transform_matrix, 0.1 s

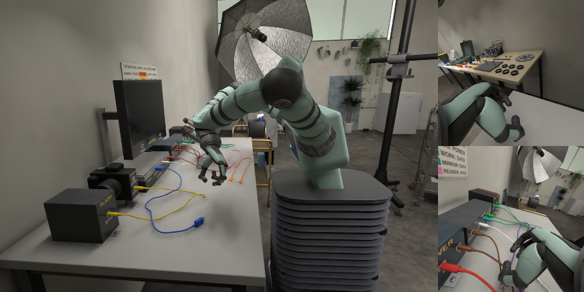R 608 -222 92, 47 -14 -87, -29 -96 -1, 11, tips 14 23 90, 15 56 91, 6 37 61. L 440 410 142, 28 41 -87, 82 -57 0, 13, tips 14 -22 90, 14 -57 92, 5 -37 62. Base. Camera 346 1001 423, 10 -96 -27, -99 -10 -2
right matrix: 0.835 -0.294 0.465 0.608 -0.261 -0.956 -0.135 -0.222 0.484 -0.008 -0.875 0.092; gripper: 0.011; thumb: 0.014 0.023 0.090; index: 0.015 0.056 0.091; middle: 0.006 0.037 0.061
left matrix: 0.494 0.822 0.284 0.440 0.713 -0.570 0.409 0.410 0.498 0.000 -0.867 0.142; gripper: 0.013; thumb: 0.014 -0.022 0.090; index: 0.014 -0.057 0.092; middle: 0.005 -0.037 0.062
base: 0.000 0.000 0.000

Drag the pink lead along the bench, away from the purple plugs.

right matrix: 0.810 -0.437 0.390 0.558 -0.395 -0.900 -0.186 -0.237 0.432 -0.003 -0.902 0.090; gripper: 0.010; thumb: 0.013 0.023 0.090; index: 0.014 0.055 0.091; middle: 0.006 0.037 0.062
left matrix: 0.494 0.821 0.285 0.440 0.712 -0.570 0.409 0.410 0.499 0.001 -0.867 0.142
